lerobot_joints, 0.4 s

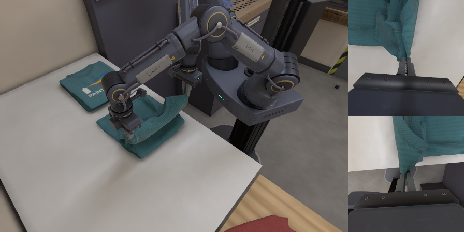R joints -25 41 20 113 -38 49 47, 340 22 165, 0 0 -100, 43 -91 0, 6. L joints -26 64 -44 59 20 68 20, 621 155 164, 0 0 -100, -42 91 0, 2. Torso joints 571. Base. Camera 629 614 756, -24 -62 -75, -93 36 0
{"right_j1.pos": -24.5, "right_j2.pos": 41.0, "right_j3.pos": 19.6, "right_j4.pos": 112.6, "right_j5.pos": -38.2, "right_j6.pos": 48.8, "right_j7.pos": 46.6, "right_grip.pos": 5, "left_j1.pos": -25.9, "left_j2.pos": 63.7, "left_j3.pos": -43.7, "left_j4.pos": 59.1, "left_j5.pos": 19.7, "left_j6.pos": 67.6, "left_j7.pos": 19.6, "left_grip.pos": 2, "t1.pos": 571.4, "forward.pos": 0.0, "left.pos": 0.0, "turn_left.pos": 0.0}

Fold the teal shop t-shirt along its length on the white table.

{"right_j1.pos": -24.4, "right_j2.pos": 41.1, "right_j3.pos": 19.6, "right_j4.pos": 112.5, "right_j5.pos": -38.2, "right_j6.pos": 48.8, "right_j7.pos": 46.4, "right_grip.pos": 6, "left_j1.pos": -25.9, "left_j2.pos": 63.9, "left_j3.pos": -43.7, "left_j4.pos": 58.9, "left_j5.pos": 19.7, "left_j6.pos": 67.7, "left_j7.pos": 19.7, "left_grip.pos": 1, "t1.pos": 571.4, "forward.pos": -51.0, "left.pos": 105.2, "turn_left.pos": -0.1}
